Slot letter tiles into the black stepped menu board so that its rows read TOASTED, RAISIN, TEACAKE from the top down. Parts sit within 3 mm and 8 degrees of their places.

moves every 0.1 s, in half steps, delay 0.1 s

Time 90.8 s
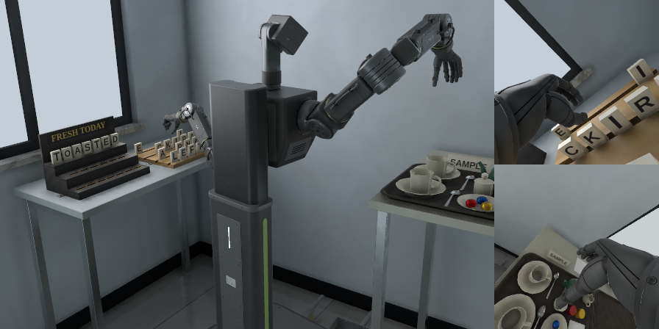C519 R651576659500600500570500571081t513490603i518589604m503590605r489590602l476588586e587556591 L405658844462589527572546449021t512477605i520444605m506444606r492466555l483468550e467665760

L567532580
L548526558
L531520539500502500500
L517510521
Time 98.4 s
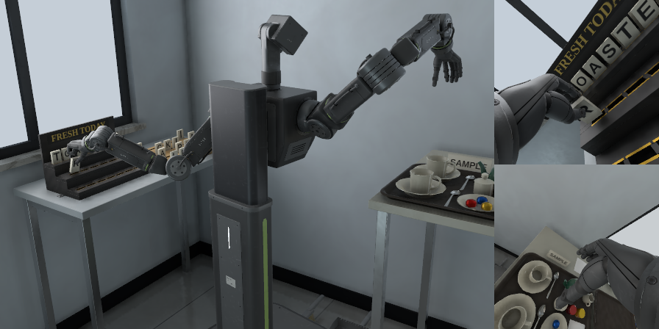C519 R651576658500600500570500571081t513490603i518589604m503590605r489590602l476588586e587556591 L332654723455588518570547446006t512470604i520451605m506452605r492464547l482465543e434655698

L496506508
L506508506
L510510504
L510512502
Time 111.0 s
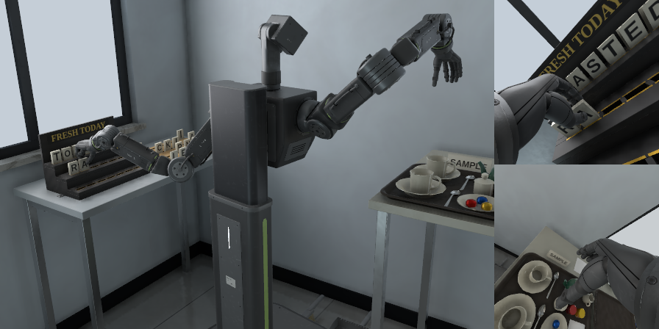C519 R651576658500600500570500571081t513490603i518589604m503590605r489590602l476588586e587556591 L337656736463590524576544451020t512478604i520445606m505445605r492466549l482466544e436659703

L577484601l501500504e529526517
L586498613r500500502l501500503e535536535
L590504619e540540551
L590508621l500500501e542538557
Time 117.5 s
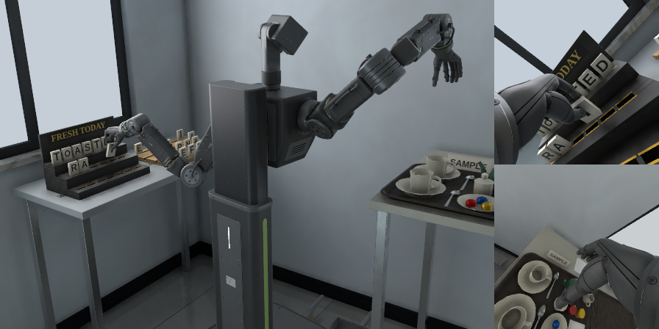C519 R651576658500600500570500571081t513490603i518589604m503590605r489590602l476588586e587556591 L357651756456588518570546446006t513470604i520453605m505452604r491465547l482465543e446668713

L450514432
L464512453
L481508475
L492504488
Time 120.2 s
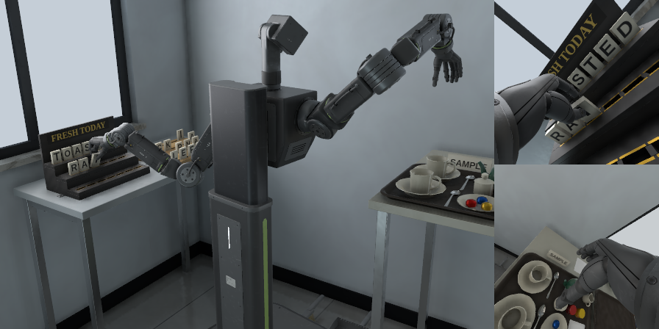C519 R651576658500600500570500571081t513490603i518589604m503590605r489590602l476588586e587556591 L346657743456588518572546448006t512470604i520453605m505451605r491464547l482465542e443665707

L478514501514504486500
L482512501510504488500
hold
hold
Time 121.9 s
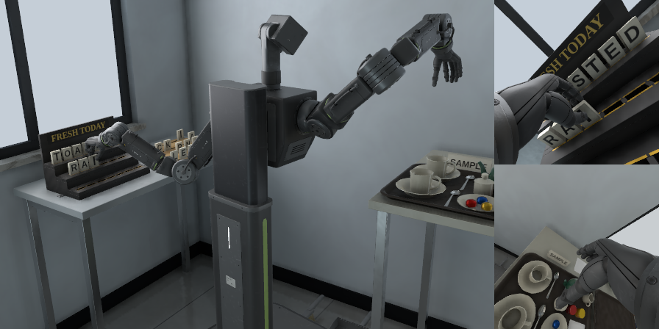C519 R651576658500600500570500571081t513490603i518589604m503590605r489590602l476588586e587556591 L344656746464590525575544450020t512477605i520444606m505444605r492466550l482467544e439662707

L573484598r500500502
L582498609
L586506615r500500502
L588510615r500500502
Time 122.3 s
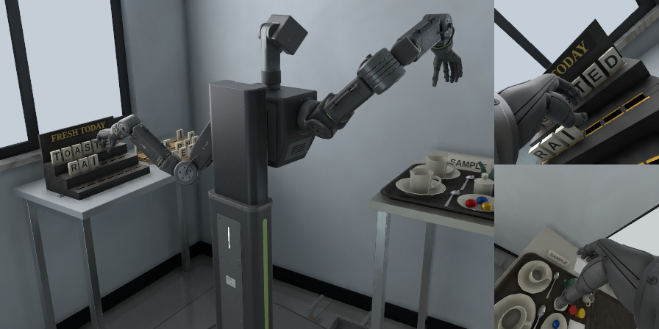C519 R651576658500600500570500571081t513490603i518589604m503590605r489590602l476588586e587556591 L355652759464590525575544450021t512478604i520444606m505444605r492466553l482468549e442665711

L588510615500502502500l500500501
L590510613e548528566
L592510611502502502500
L598510607
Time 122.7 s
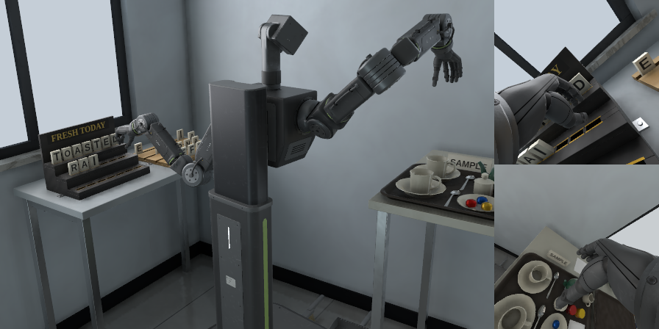C519 R651576658500600500570500571081t513490603i518589604m503590605r489590602l476588586e587556591 L368654777463590524574544450021t512478604i520444606m505444605r492466555l482468550e449670720

L601510603502504502500
L609510594e576520562
L615508586
L619508580502502500500
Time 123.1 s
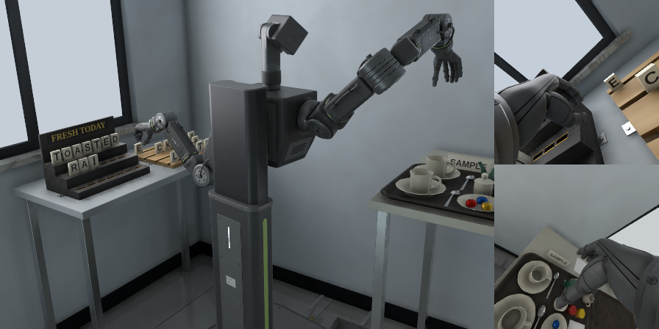C519 R651576658500600500570500571081t513490603i518589604m503590605r489590602l476588586e587556591 L384656794462589526573545449021t512478604i520444606m505444605r492466555l482468550e459673730

L621508578502502500500
L621508576502502502500
L623508576
L623508576
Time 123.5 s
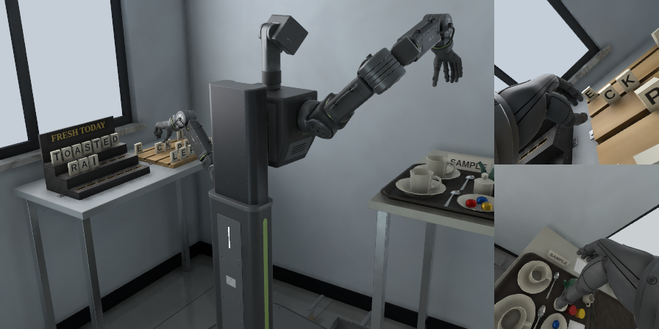C519 R651576659500600500570500571081t513490603i518589604m503590605r489590602l476588586e587556591 L403657806462589526573546449021t512478604i520444606m505444605r492466555l482468550e473676737

L623506576502502500500
L623508574
L621508576e575488528
L619512576
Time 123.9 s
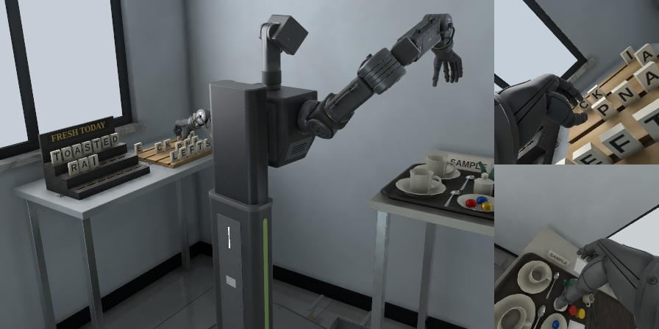C519 R651576659500600500570500571081t513490603i518589604m503590605r489590602l476588586e587556591 L423658818462588527572547449021t512478604i520444606m505444605r492466555l482468550e487675743

L611516578
L597520575e545484525
L578524567e525488521
L554522552
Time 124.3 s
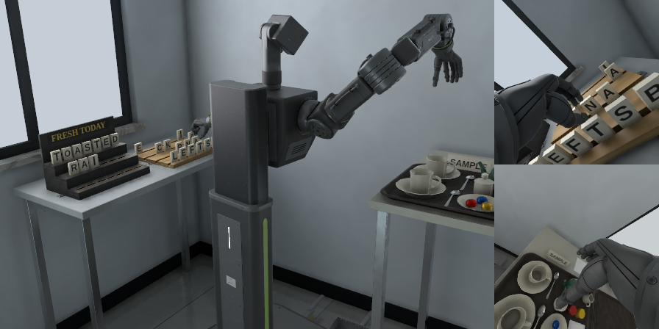C519 R651576659500600500570500571081t513490603i518589604m503590605r489590602l476588586e587556591 L441661831462588527572547449021t512478604i520444606m505444605r492466555l482468550e498672747

L533518535
L517510519
hold
hold
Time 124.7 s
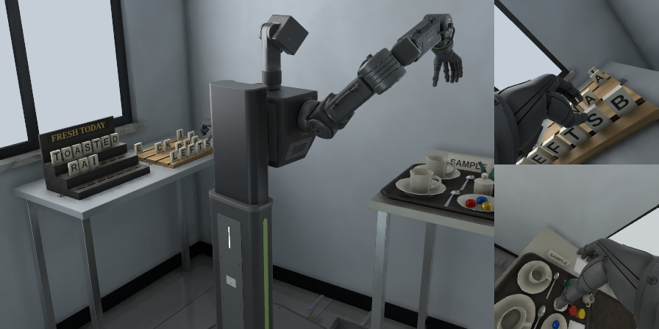C519 R651576659500600500570500571081t513490603i518589604m503590605r489590602l476588586e587556591 L449664838462588527572547449021t512478604i520444606m505444605r492466555l482468550e499671749

hold
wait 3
L496500498
L496500496
hold
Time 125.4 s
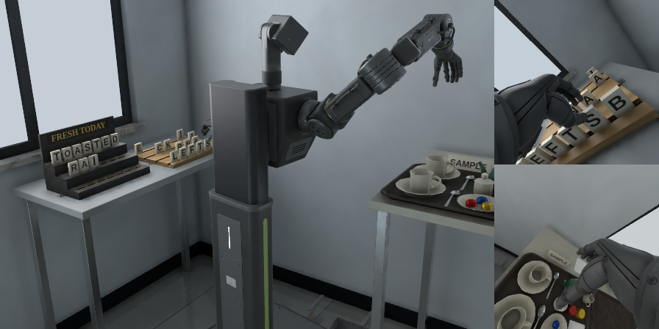C519 R651576659500600500570500571081t513490603i518589604m503590605r489590602l476588586e587556591 L449664838462588528572547449021t512478604i520444606m505444605r492466555l482468550e500671749

hold
hold
hold
L498512500
L498526500t500497500i500504500m500503500
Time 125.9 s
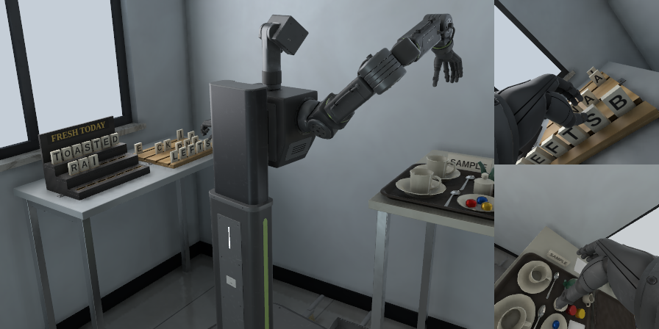C519 R651576659500600500570500571081t513490603i518589604m503590605r489590602l476588586e587556591 L449664838462588528572547449021t512478604i520444606m505444605r492466555l482468550e499671749

L498536500t500495500i500506500m500505500
L498538498i500506500m500505500
L498530498t500495500i500506500m500505500
L498520500t500495500i500506500m500505500
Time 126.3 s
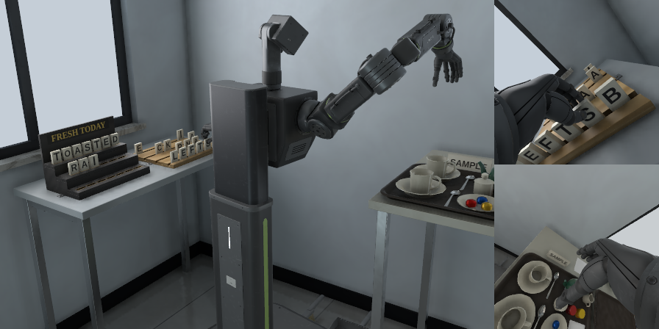C519 R651576659500600500570500571081t513490603i518589604m503590605r489590602l476588586e587556591 L449669838462588527572547449012t512473605i520450606m505449605r492466555l482468550e499672747

L498510500t501500500i499507500m500506500
Lt501497499i499504499m500502499
Lt502489497i498506497m499503498r500500499l501499498
L496502500t502481494i498508496m499504497r500500498
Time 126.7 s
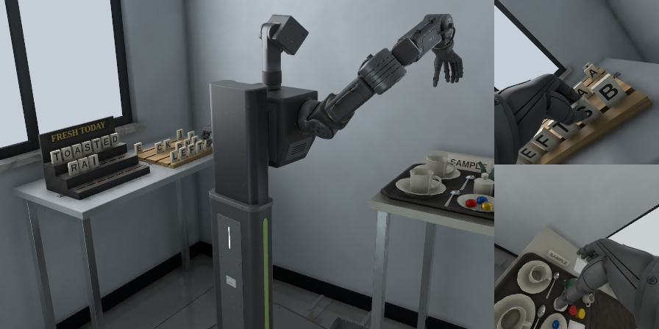C519 R651576658500600500570500571081t513490603i518589604m503590605r489590602l476588586e587556591 L449671838462588528572547449009t512474605i520453607m506453605r492466555l482468550e499673746

L496490500t502481493i498507496m499506497
L496474500m500507496r500500498l501500498
L496442500t502484494i498508496r500500498
L494416498t502485495r500500498l500500498
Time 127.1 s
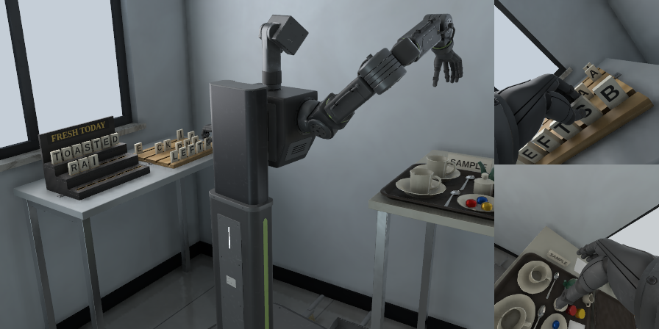C519 R651576659500600500570500571081t513490603i518589604m503590605r489590602l476588586e587556591 L449669838462588527572547449006t512471604i520452606m505452605r492466553l483467548e499672747

L482402489r500500498l500500498
L463404473e499482540
L434426452t501484494i499507498r500500498l500500498e495488526
L410454435
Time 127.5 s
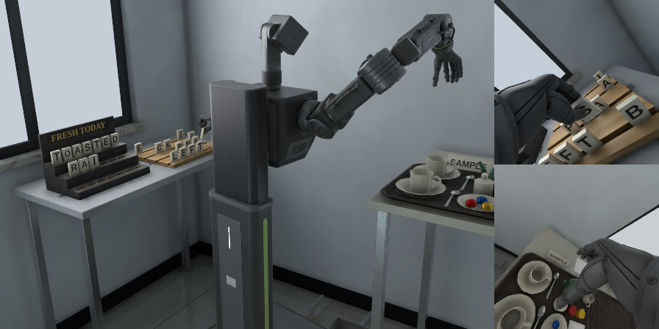C519 R651576659500600500570500571081t513490603i518589604m503590605r489590602l476588586e587556591 L445654836462588528572547449006t512471604i519454605m506453604r492466550l482467545e500670753

L393476424
L385488416r500499498l500499499
L381494414
L381494414498500502500
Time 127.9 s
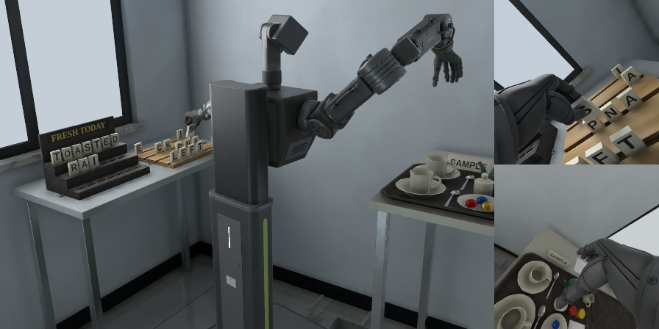C519 R651576659500600500570500571081t513490603i518589604m503590605r489590602l476588586e587556591 L429650824462588528572547448005t512471604i520453605m506453604r492465548l482466544e494671752

L381494414496500502500
L381494414496498504500
L381496414494498504500
L383496414494498504500e417504467
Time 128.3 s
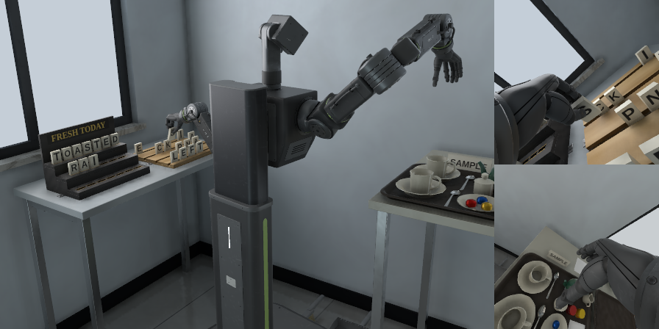C519 R651576659500600500570500571081t513490603i518589604m503590605r489590602l476588586e587556591 L410650811461588526571547448005t512471604i520453605m506453604r492465548l482466544e483673749

L383496414494498504500e417502463
L385494414494496506500e419498461
L387496410494496506500e420496453
L393496406494496506500e422494439
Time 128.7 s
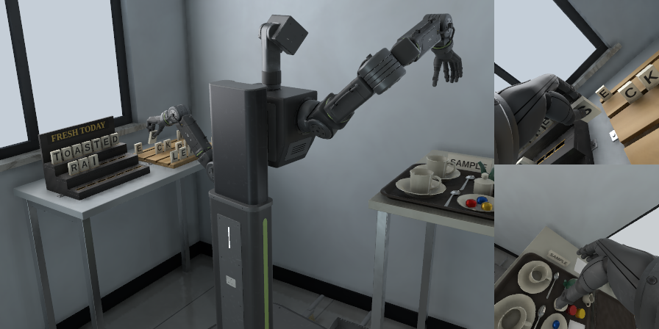C519 R651576659500600500570500571081t513490603i518589604m503590605r489590602l476588586e587556591 L394650799460588523571546447005t512471604i520453605m506453604r492465548l482466544e469673743

L397498397494498504500
L402500391494498504500m499505498r500499499l500499499
L408502387494498504500
L414504385
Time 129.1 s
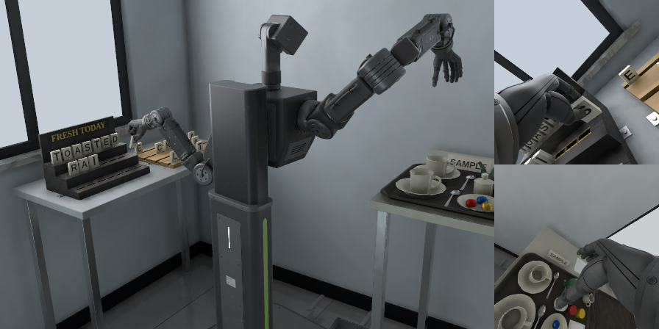C519 R651576658500600500570500571081t513490603i518589604m503590605r489590602l476588586e587556591 L375649781457588520570546446006t512471604i520453605m505453604r492464547l482465543e457672733

L416506385
L418510387498498502500e459482421
L427514398e465482425
L437516414e474484439
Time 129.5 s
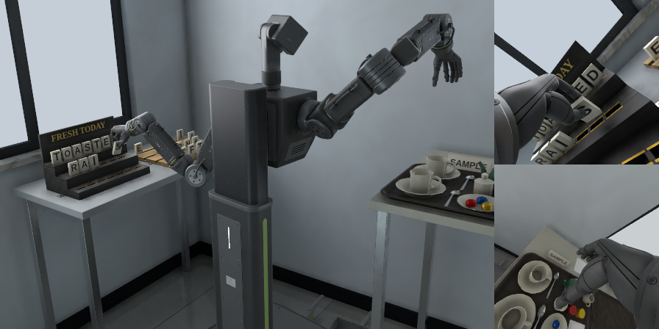C519 R651576658500600500570500571081t513490603i518589604m503590605r489590602l476588586e587556591 L362651763456588518570546446006t512471604i520453605m505453605r492464547l482465543e450670722

L452514436
L467512457
L481508477
L492504488
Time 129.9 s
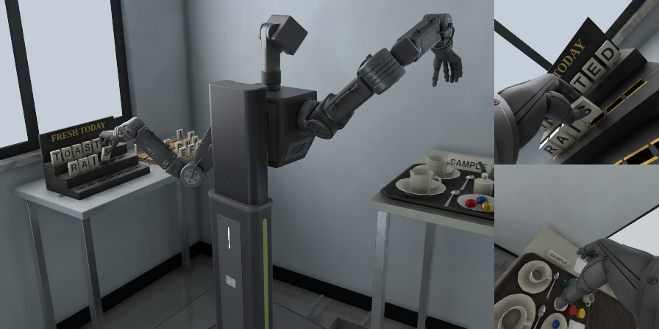C519 R651576658500600500570500571081t513490603i518589604m503590605r489590602l476588586e587556591 L354653753456588518570547446006t512471604i520453605m505453605r492464547l482465543e446668714

hold
hold
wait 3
L502500504
L504500504
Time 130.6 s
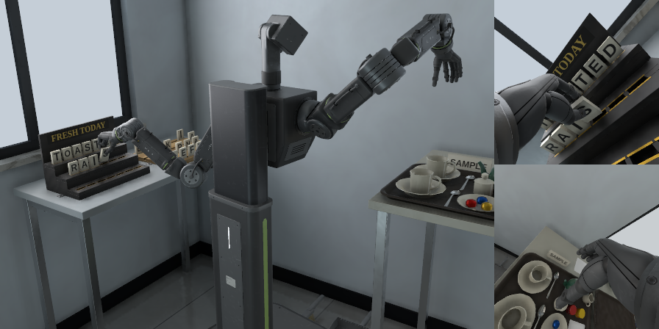C519 R651576658500600500570500571081t513490603i518589604m503590605r489590602l476588586e587556591 L353653751455588518570547446006t512471604i520453605m505453605r492464547l482465543e446668713

hold
hold
hold
L500500502
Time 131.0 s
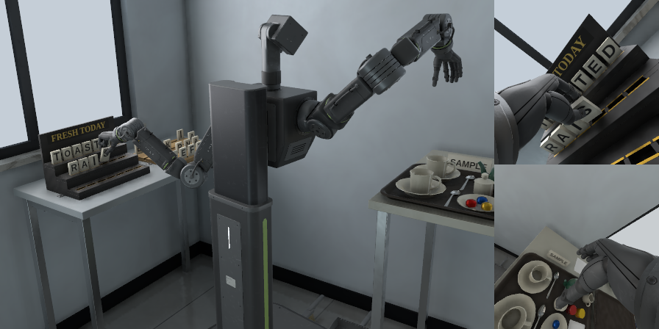C519 R651576658500600500570500571081t513490603i518589604m503590605r489590602l476588586e587556591 L354653752455588518570547446006t512471604i520453605m505453605r492464547l482465543e446668713

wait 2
L490502506496496498500
L482504511494492496500
L486506510
L496508506
L504508504
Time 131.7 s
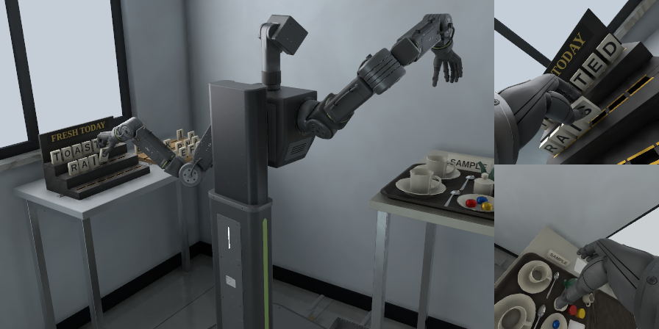C519 R651576658500600500570500571081t513490603i518589604m503590605r489590602l476588586e587556591 L352654753456589515572544447006t512471604i520453605m505453605r492464547l482465543e445667715

L508510502
L510510502
L508512502t500484494
L500514502504502496500
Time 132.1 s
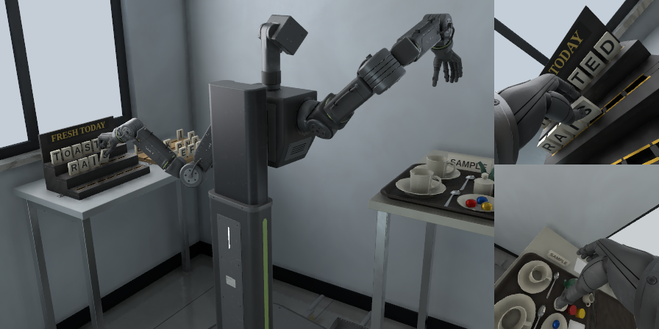C519 R651576658500600500570500571081t513490603i518589604m503590605r489590602l476588586e587556591 L353656753456589514573544447006t512471604i520453605m505453605r492464547l482465543e446668715

L490516500510504492500
L482518501514506490500
L480516499516506489500e486490488
L486512500512504492500e488492486
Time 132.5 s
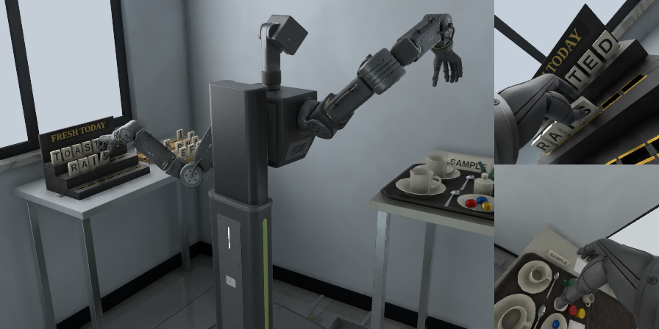C519 R651576658500600500570500571081t513490603i518589604m503590605r489590602l476588586e587556591 L352658753459589517573544448005t511471604i520453605m505452605r492464547l482465543e446668715

hold
hold
L498502502
hold
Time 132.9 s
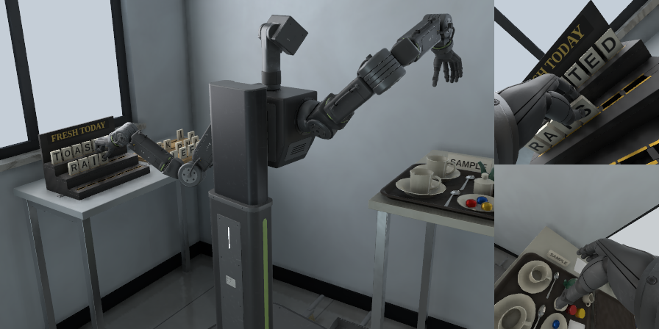C519 R651576658500600500570500571081t513490603i518589604m503590605r489590602l476588586e587556591 L350659753463590523574543449006t511470604i520453606m505452605r492464547l482465543e444667713

Lt502486495m500507497
Lt501489497i499506498m500506498
L498500502t500496499i500502499m500502499
Lt500501500i500499500m500499500
Lt500501500i500499500
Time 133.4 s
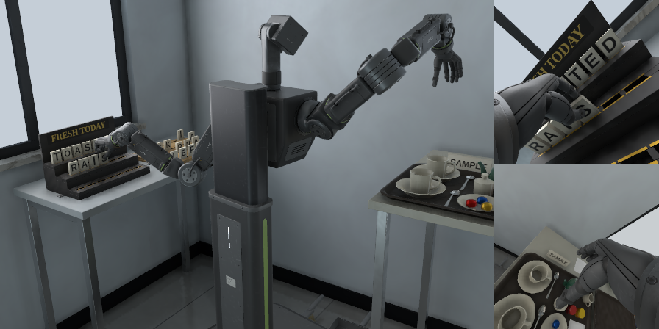C519 R651576658500600500570500571081t513490603i518589604m503590605r489590602l476588586e587556591 L350659753463590523574544449006t511471604i520452606m505452605r492464547l482465543e444667713

Lt500502500i499498500m500498500
L500498502t500502500i500498500m500498500
L502496502t500506500i500493500m500494500r500501501l500501501
L504486506t501505500
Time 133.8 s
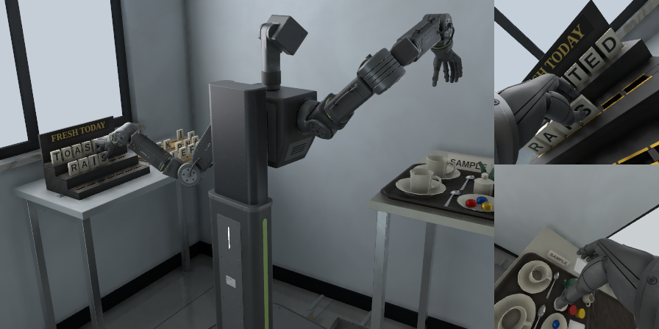C519 R651576658500600500570500571081t513490603i518589604m503590605r489590602l476588586e587556591 L350659754463590523574544449011t511473604i520450606m505449605r492464547l482465543e444667713

L510478514t501503500i500495499r500502505l501502504e494494488
L523464531r500501504l500501503e492492486
L540458553l501501505e491492484
L559468578t501500500r500500502e502500496
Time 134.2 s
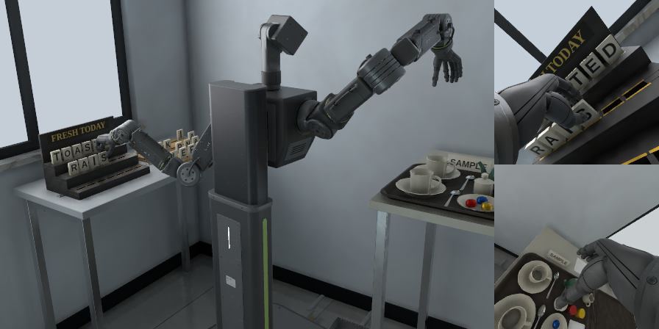C519 R651576658500600500570500571081t513490603i518589604m503590605r489590602l476588586e587556591 L351656755463590523574544449021t512478604i520444605m505444606r492466551l482467546e443666712

L573486598l501500503e517512517
L584502609r500500502
L588510613l500500501
L586514615r500500502
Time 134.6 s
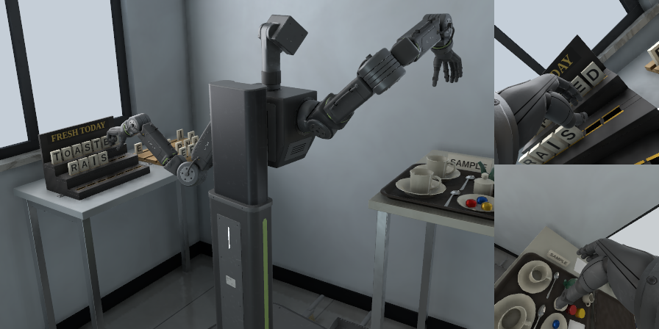C519 R651576658500600500570500571081t513490603i518589604m503590605r489590602l476588586e587556591 L362653769463590523574544449021t513478604i520443605m505444606r492466553l482467549e445667714

L584514617502502500500
L578512621
L572510626504502502500
L562510630e539506593
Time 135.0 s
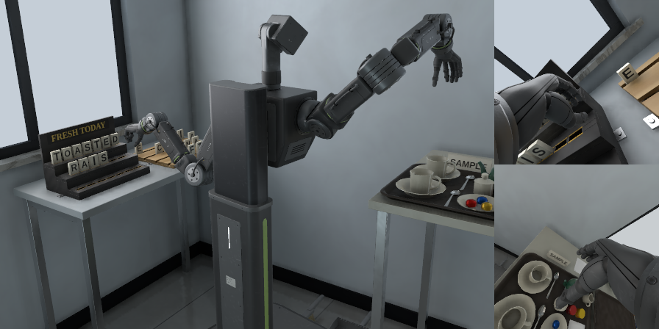C519 R651576658500600500570500571081t513490603i518589604m503590605r489590602l476588586e587556591 L375655787463590523574544449021t513478604i520443605m505444606r492466555l482467550e451671724

L554508632e535498595
L551506636502502500500
L547504637502504502500
L545504637
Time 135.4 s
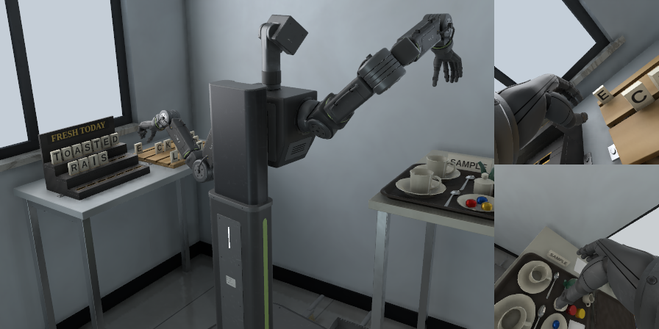C519 R651576659500600500570500571081t513490603i518589604m503590605r489590602l476588586e587556591 L385657808462589525573545449021t513478604i520443605m505444606r492466555l482467550e457671738

L545504637504502502500
L545506637
L545506637
L545506637502502500500
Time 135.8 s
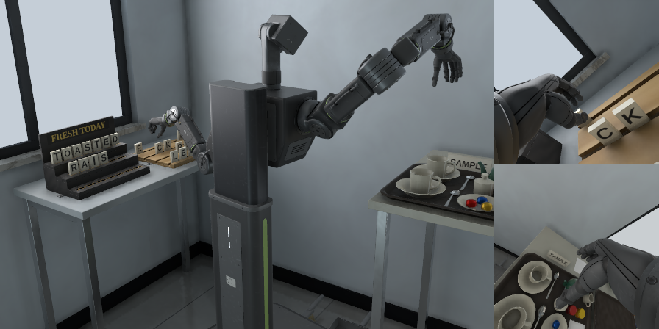C519 R651576659500600500570500571081t513490603i518589604m503590605r489590602l476588586e587556591 L391658828462589526572546449021t513478604i520443605m505444606r492466555l482467550e460667752

L545506637
L543504635
L543506635502502500500
L544510633
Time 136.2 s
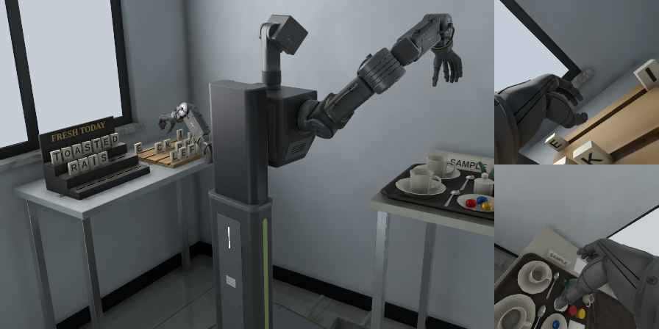C519 R651576659500600500570500571081t513490603i518589604m503590605r489590602l476588586e587556591 L399659853462589526572546449021t513478604i520443605m505444606r492466555l482467550e463659766

L548516628502502500500
L548520610
L543524591
L534522565
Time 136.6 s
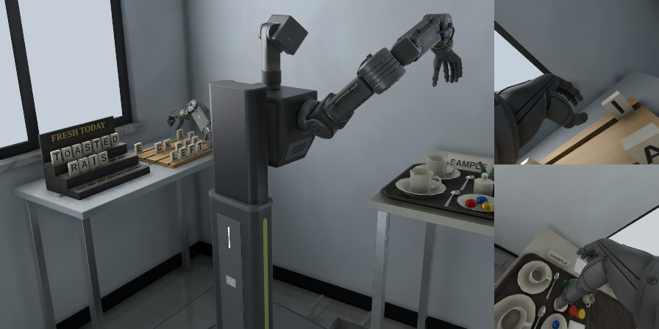C519 R651576659500600500570500571081t513490603i518589604m503590605r489590602l476588586e587556591 L406661873462588527572547449021t513478604i520443605m505444606r492466555l482467550e465647779

L523518541
L513512522
L506506510
hold
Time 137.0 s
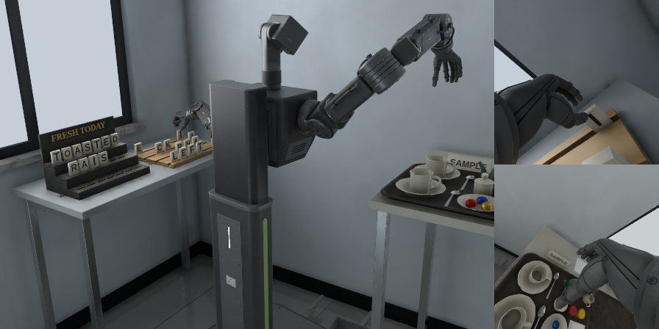C519 R651576659500600500570500571081t513490603i518589604m503590605r489590602l476588586e587556591 L411664882462588527572547448021t513478604i520443605m505444606r492466555l482467550e466639785

hold
hold
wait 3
L498498494
hold
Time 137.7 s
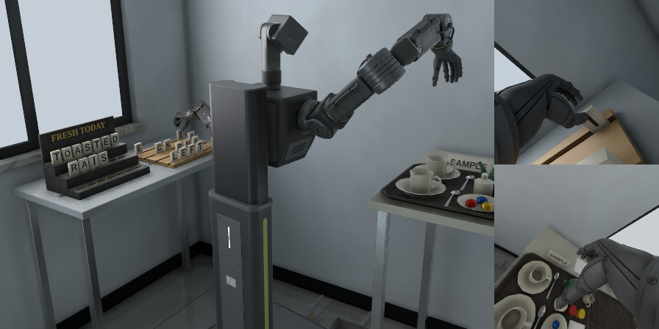C519 R651576659500600500570500571081t513490603i518589604m503590605r489590602l476588586e587556591 L411664883462588527572547448021t513478604i520443605m505444606r492466555l482467550e466638786

hold
L500496496
hold
hold
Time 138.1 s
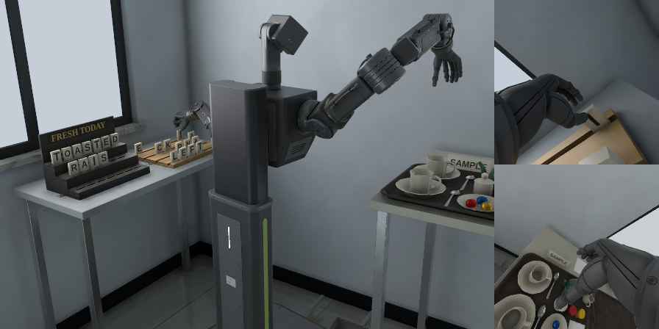C519 R651576659500600500570500571081t513490603i518589604m503590605r489590602l476588586e587556591 L411664882462588527572547448021t513478604i520443605m505444606r492466555l482467550e466639785

hold
L500512498
L500524498t500498500i500502500m500503499
L500534498t500496500i500504500m500506499
L498534498m500505500
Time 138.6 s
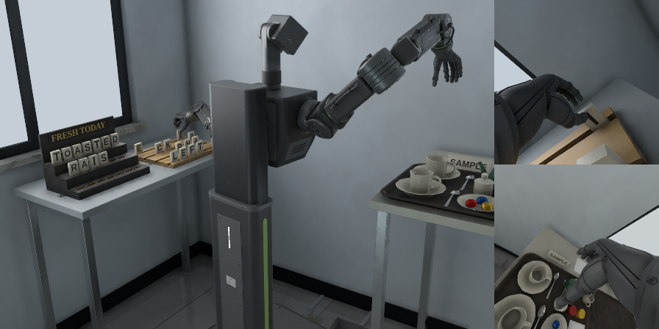C519 R651576659500600500570500571081t513490603i518589604m503590605r489590602l476588586e587556591 L411666882462588527572547448021t513477604i520444605m505444605r492466555l482467550e466639785

L498528498t500496500i500504500m500504500
L498518498t500497500i500504500m500504500
Lt500497500i500504500m500505500
Lt500501500i500504500m499500500
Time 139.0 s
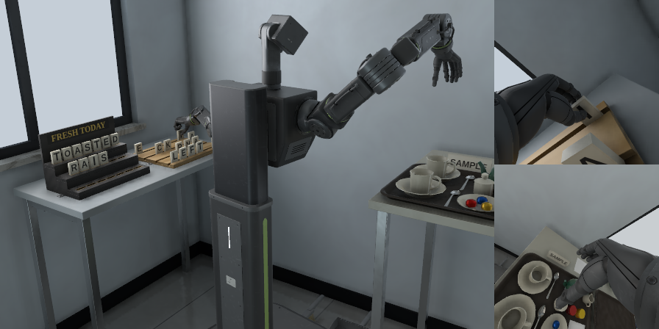C519 R651576659500600500570500571081t513490603i518589604m503590605r489590602l476588586e587556591 L411670882462588527572547448012t513473604i520448605m505450605r492466555l482467550e465639785

Li500505500m500499500
L500498498t500496499i499501500m500503499
L500486498t501489497i499503499m500506498r500500499l500500499
L500470498t502483494i498505497m499509496r500500497l500500498
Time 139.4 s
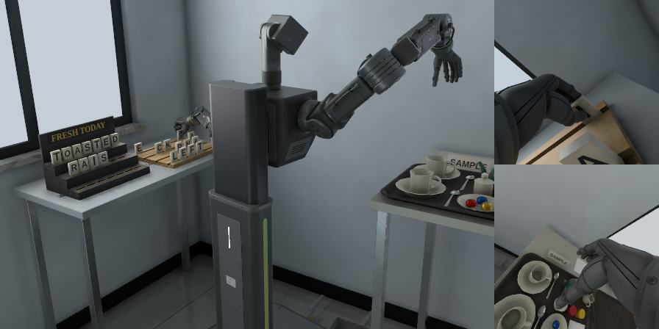C519 R651576659500600500570500571081t513490603i518589604m503590605r489590602l476588586e587556591 L411671882462588527572547448010t513474604i520452606m505451605r492466555l482467550e465639785

L500440498t502483494i499506497l501500498
L498412494i499506497m500509496l501500498
L493400476t501485495i499507498m500507497r500500498l501500498
L486404452r500500498l500500498
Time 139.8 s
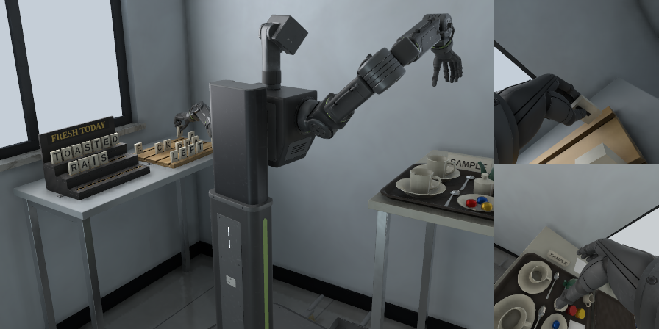C519 R651576659500600500570500571081t513490603i518589604m503590605r489590602l476588586e587556591 L411664882462588527572547448006t513471604i520452605m505453605r492466552l483467548e466639785

L475430419r500500498l500500498
L464456391
L458478369r499500498l500500498
L455488359
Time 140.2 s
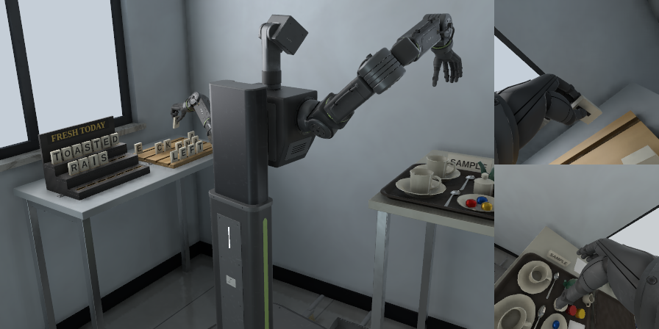C519 R651576659500600500570500571081t513490603i518589604m503590605r489590602l476588586e587556591 L408651872462588528572547448006t513471604i520452605m505453605r492466550l482467545e466646780

L453494355e485574418
L453496355498498502500
L453496355496498504500t500485494r500499499l500499499
L453496355494498504500
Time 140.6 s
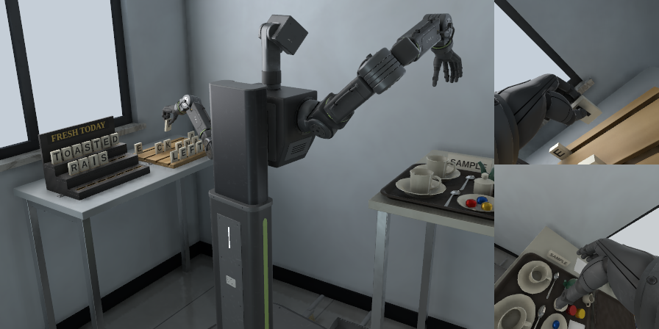C519 R651576659500600500570500571081t513490603i518589604m503590605r489590602l476588586e587556591 L401650851462588528572547448006t513471604i520452605m505453605r491466549l482467544e465659768

L453498355494498504500
L453498355494496504500
L453498357492496504500
L453496357492496504500
